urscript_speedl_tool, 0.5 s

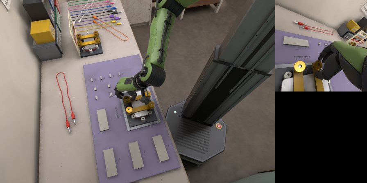R -45 658 360, 1 100 1, -94 1 35, 35, tips 15 22 125, 24 72 125, 6 72 125, -10 41 66. Base. Camera 728, 0 86 51, 100 -1 0

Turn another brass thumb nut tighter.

speedl(in_tool([0.016, -0.004, -0.010, 0.02, 0.01, -0.51]), a=5)
rq_move(160)
set_thumb([0.000, -0.001, 0.000])
set_index([0.000, 0.000, 0.000])
set_middle([0.000, 0.000, 0.000])
set_ring([0.000, 0.000, 0.000])
set_base([0.000, 0.000, 0.000])
